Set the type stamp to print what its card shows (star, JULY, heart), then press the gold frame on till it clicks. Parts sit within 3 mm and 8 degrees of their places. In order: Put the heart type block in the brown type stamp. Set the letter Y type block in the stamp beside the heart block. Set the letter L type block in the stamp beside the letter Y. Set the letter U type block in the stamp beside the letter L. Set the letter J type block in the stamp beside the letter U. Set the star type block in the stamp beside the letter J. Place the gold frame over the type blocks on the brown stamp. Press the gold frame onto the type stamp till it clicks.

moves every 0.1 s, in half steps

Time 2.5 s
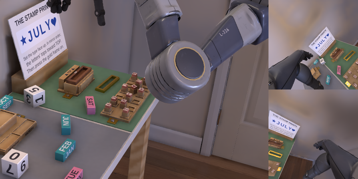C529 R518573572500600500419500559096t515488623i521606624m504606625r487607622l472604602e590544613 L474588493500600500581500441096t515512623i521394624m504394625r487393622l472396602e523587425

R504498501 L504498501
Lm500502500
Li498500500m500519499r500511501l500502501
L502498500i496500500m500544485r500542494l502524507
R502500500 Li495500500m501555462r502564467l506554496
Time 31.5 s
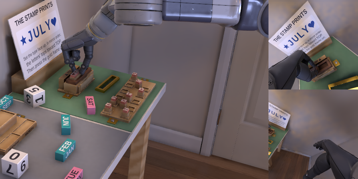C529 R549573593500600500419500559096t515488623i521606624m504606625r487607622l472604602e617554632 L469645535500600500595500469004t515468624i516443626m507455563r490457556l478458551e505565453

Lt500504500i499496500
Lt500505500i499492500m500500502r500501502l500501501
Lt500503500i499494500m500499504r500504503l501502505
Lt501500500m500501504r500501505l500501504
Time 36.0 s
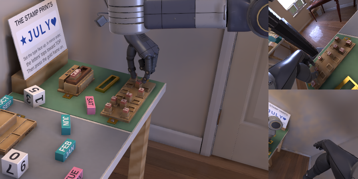C529 R549573593500600500419500559096t515488623i521606624m504606625r487607622l472604602e617554632 L513649537500600500419500559010t515471624i515435626m506457574r490460566l479461560e502581483

L500512500
L502510500
L502506500
L502502500
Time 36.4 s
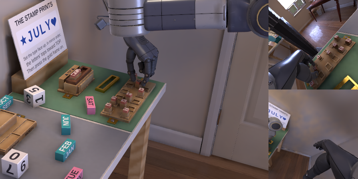C529 R549573593500600500419500559096t515488623i521606624m504606625r487607622l472604602e617554632 L513651537500600500419500559010t515471624i515435626m506457574r490460566l479461560e502582483

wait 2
Lt500496500i500506500
Lt500495500
Li501507499
Lt500496500i501507499
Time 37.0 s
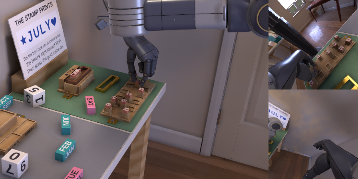C529 R549573593500600500419500559096t515488623i521606624m504606625r487607622l472604602e617554632 L513651537500600500419500559004t515467624i516441626m506457574r490460566l479461560e502583483

Lt500498500i501505500
Lt501496499i501504499
Lt501491497i501508497m500500497r500500498l500499498
Lt501488496i501511496r500500497l501500497
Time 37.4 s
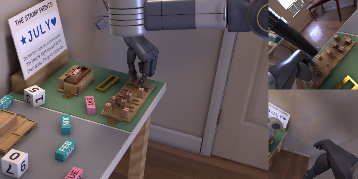C529 R549573593500600500419500559096t515488623i521606624m504606625r487607622l472604602e617554632 L513651537500600500419500559002t515467624i516443626m506457574r490460565l478461559e502582483

Lm500500497l501499497
Lt501488497i502512496m500500497r500500497l501499497e502510500
Lm500500497r500500497e504524499
Lm500500497l500500498e506530497
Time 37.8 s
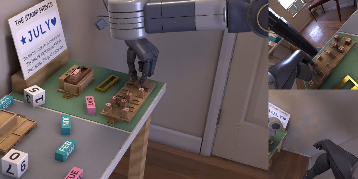C529 R549573593500600500419500559096t515488623i521606624m504606625r487607622l472604602e617554632 L513651537500600500419500559001t515466624i516443626m506456569r490460561l479460555e502585483

L502482498m500500497r500500497l500500498
L502460498e494468501
L496444499500488500500m500500497r500499497l500499498e491454498
L490436500500472500500e495468483
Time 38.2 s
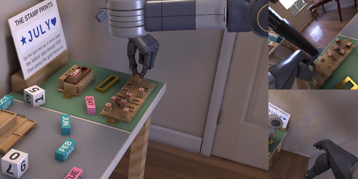C529 R549573593500600500419500559096t515488623i521606624m504606625r487607622l472604602e617554632 L513644537500600500417500556001t515466624i516443626m506456566r490460558l479459553e501581482

L482454501500452500500m500500497l500499498e498486468
L474480501500434500500t502488496r499499499e500502459
L467494500500424500500e502510455
L468498502500422500500m500499499e504508448
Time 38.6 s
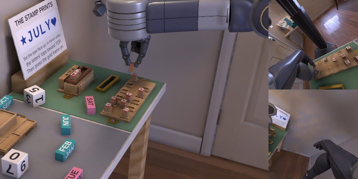C529 R549573593500600500419500559096t515488623i521606624m504606625r487607622l472604602e617554632 L507637537500600499401500513001t515466624i516443626m506456564r490458557l478458551e501580473

L470498502502422500500m500499499r500499499e508512444
L470496502502424500500e511512441
L470496502500424500500e512508445
L470496502500424500500e515506442
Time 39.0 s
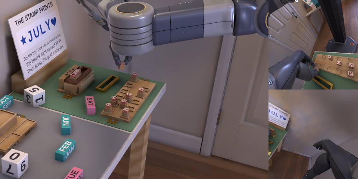C529 R549573593500600500419500559096t515488623i521606624m504606625r487607622l472604602e617554632 L500637538500600499411500455002t515466624i516443626m506455563r490458556l478458551e503582460

L470496502500424500500e518506444
L470496502500422502500e520500443
L470498502500422502500e520492445
L469496500500424500500e518484454
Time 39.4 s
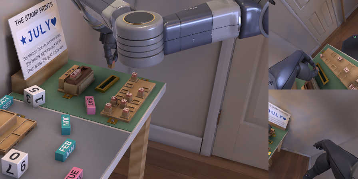C529 R549573593500600500419500559096t515488623i521606624m504606625r487607622l472604602e617554632 L492637539500600499451499413002t515466624i516443626m506455563r490458556l478458551e508582447

L470496502500424500500e515480462
L470496504500422500500e512470469
L470496504502422502500e508454478
L470496502502424502500e502440491
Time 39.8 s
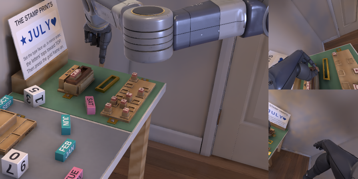C529 R549573593500600500419500559096t515488623i521606624m504606625r487607622l472604602e617554632 L485636539500600500508500400002t515466624i516443626m506455563r490458556l478458551e510574441

L472496501500426500500e496438509
L474494505500430500500e493458516
L474496505500430500500e488488525
L472496503500428500500
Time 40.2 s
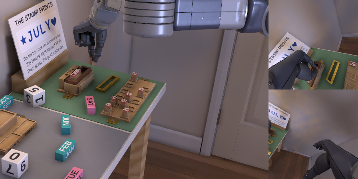C529 R549573593500600500419500559096t515488623i521606624m504606625r487607622l472604602e617554632 L479636539500600499558499419002t515466624i516443626m506455563r490458556l478458551e509565443

L470498502502426502500
L469506500500426502500
L475516499500440500500e481512548
L485528497500466500500
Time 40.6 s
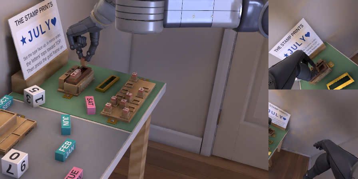C529 R549573593500600500419500559096t515488623i521606624m504606625r487607622l472604602e617554632 L472637540500600500591500458002t515466624i516443626m506455563r490458556l478458551e505567452

L495530495500486500500
L499516494
hold
hold
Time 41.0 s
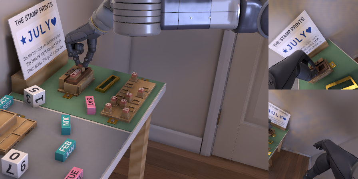C529 R549573593500600500419500559096t515488623i521606624m504606625r487607622l472604602e617554632 L471641539500600500593500464002t515466624i516443626m506455563r490458556l478458551e505570453

hold
hold
L498502498497492493500
L493504497493484487500
L494504499493488487500
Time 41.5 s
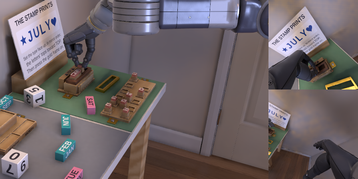C529 R549573593500600500419500559096t515488623i521606624m504606625r487607622l472604602e617554632 L470642539506600498595494470002t515466624i516443626m506455563r490458556l478458551e504570455

L496506501496496489500
L498504502499500492500
L498502500500500498500
L498502500501500504500
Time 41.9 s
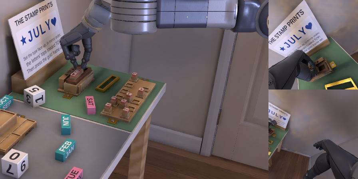C529 R549573593500600500419500559096t515488623i521606624m504606625r487607622l472604602e617554632 L469643539512599496595488472002t515466624i516443626m506455563r490458556l478458551e503570457

L502504500501500508500
L505506495505500513500
L509508492508500519500
L507506495e502502491
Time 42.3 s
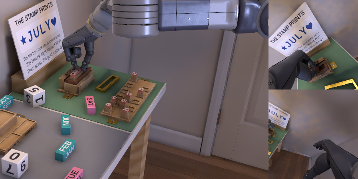C529 R549573593500600500419500559096t515488623i521606624m504606625r487607622l472604602e617554632 L470645538502600499596498471002t515466624i516444626m506455563r490458556l478458551e504572455

hold
L502500500500500502500
hold
L502500498
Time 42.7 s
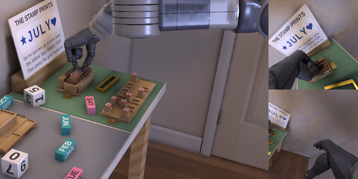C529 R549573593500600500419500559096t515488623i521606624m504606625r487607622l472604602e617554632 L470645538500600500596500471002t515466624i516444626m506455563r490458556l478458551e504571455

Lt501491498i501509497
Lt500497499i500503499
Lt500501500i500499500
Lt500502500i500498500
